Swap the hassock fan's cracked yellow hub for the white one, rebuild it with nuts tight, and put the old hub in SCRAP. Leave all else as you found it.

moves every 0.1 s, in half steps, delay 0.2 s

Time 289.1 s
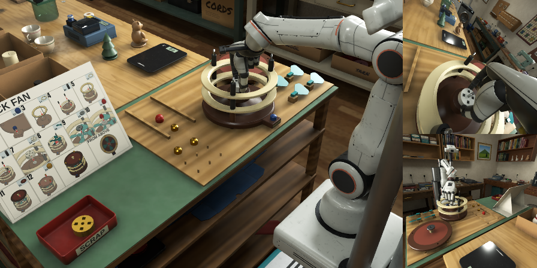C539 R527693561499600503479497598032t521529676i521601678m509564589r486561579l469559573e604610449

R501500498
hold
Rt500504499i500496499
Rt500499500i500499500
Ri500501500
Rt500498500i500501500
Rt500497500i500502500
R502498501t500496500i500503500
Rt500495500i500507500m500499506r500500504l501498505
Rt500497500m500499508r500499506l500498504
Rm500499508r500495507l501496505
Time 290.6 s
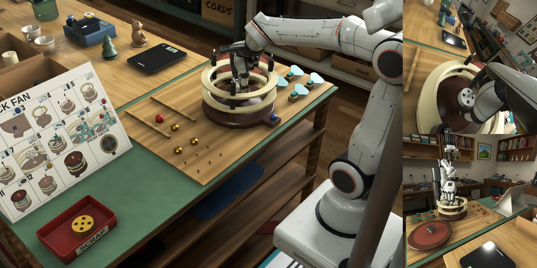C539 R527693561499600503479497598042t521523676i521610678m509562601r486557589l470555580e604610449

R502458501t500502500i500499500m499500501r500498503l500500503
R520440504500494500500t500507500i500494500r500499502
R545430511500488500500t500513500i500488500
R566428515500482500500t500512500i500488500
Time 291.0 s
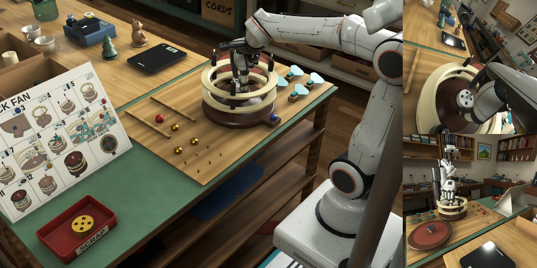C539 R527688561499600504479496598042t521523676i521610678m509562605r486557593l470555584e605611448

R580430519500478500500t500511500i500488500
R588434521500476500500t500510500i500488500m500500501
R591442522500476500500t501500500i500498500
R595464523502476499500t501504499i501494498m500500498r500500498l501500498
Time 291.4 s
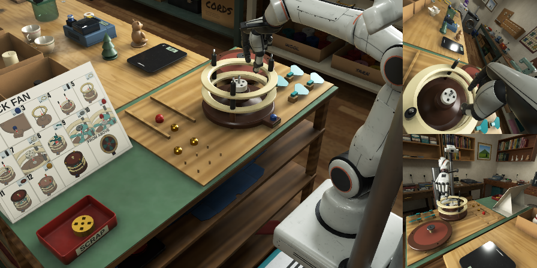C539 R542672565498600504465496593021t521537676i521597678m508562605r486557594l469555585e606612440

R601492525501478498500t500502500i500496500m500500501r499500500l501500500
R591530522500480500500t500503500i500496500m500499500r499500500
R577566520500478500500t500502501m500500501r500500501
R564592516501474498500t500501500i500498500
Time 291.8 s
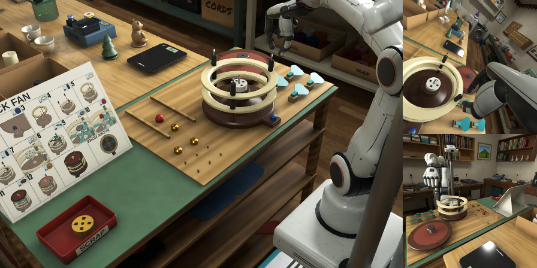C539 R563666570497600504449494586013t521542676i522590678m509562605r486557593l470555584e601611440

R554598514501474498500t500505499i501495499m499500498r500500498l500500498
R547590511501476498500t500501500i500499500m499500500r500499500l500500499
R535572508501482498500i500501500r500500501l501500500
R524550505501488498500r500500501l501500501
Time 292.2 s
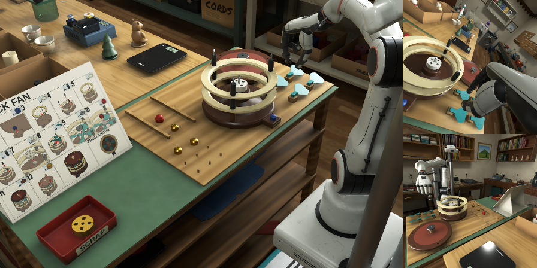C539 R577686574495600504433494574008t521545676i523586678m508562604r486557593l470555584e598610449

R512530501500494500500
R504512499i500501500
R502504499
hold
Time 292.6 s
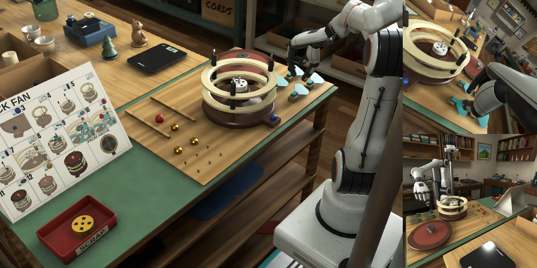C539 R581695575494600504427493568010t521544677i523588678m508562605r486557594l470555585e599610453

Ri500501500m499500500
hold
R497506497
R494520492500498500500i500501500m499500500
R493532490i501501500
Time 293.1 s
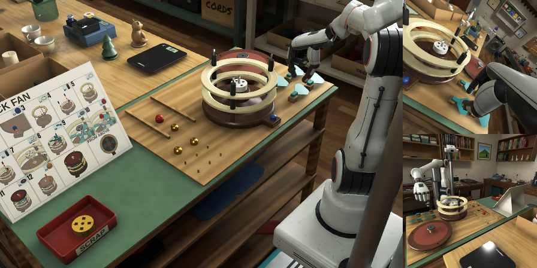C539 R581696574495600504428493569010t521544677i523588678m507562606r486557594l470555585e599610453

R495540488
R496540493i501501501
R497538495
R499534498i500501500m499500500
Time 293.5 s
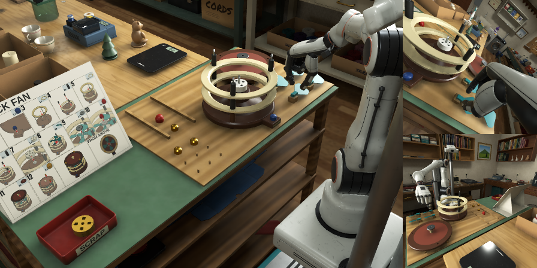C539 R580704572495600504427493568010t521544677i525588678m507562606r486557594l470555585e599610454

R500526500
R500518500
R501510498i500501500
Rm499499500
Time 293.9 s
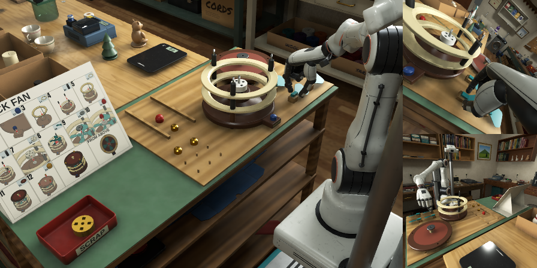C539 R580710572495600504427494568010t521544677i525588678m506563606r486557594l470555585e599610456

R500500500i501501500
Rt500501500i500502500
Rt500505500i501497501m499500499
Ri501493501
Rt500505500i502491500m499500499
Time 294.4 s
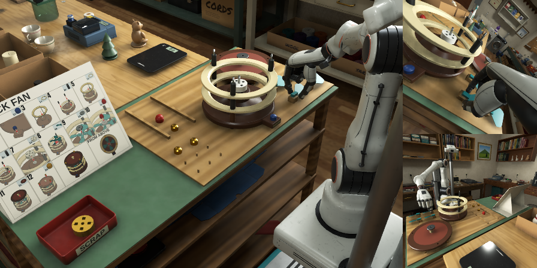C539 R580711572495600504427493568010t521544677i526588678m505562606r486557594l470555585e599610456

Rt500505500i500502499m499500500
R501500498501500498500t500505500i499504499
Rt500501499i498496499m501500500
R500500500t501504498i499490498m502500497r500501497l500501498
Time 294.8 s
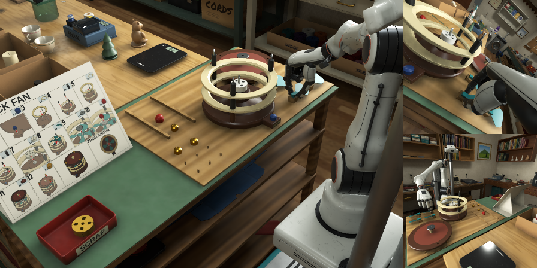C539 R580711572495600504427493568002t521550677i528585678m504562605r486557594l470555585e599610456

Ri499490498m502499495r500500496l501500496
Rt500505499i499491498m502500495r500500496l501500496
Rt500505499m502500495r500500496l501501496
Rm501500496r500500496l501501496
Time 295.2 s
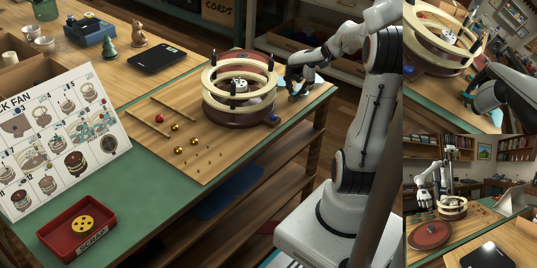C539 R580711572495600504427494568000t522551676i526583678m506562602r486557591l470556582e599610456

Ri500493498m501500496r500501496
Rm501500496r500501496l500501497
R502496499500500500500i500493497m501500496r500501496l500501497
R502488499i499493497m501500496r500501496l500501497
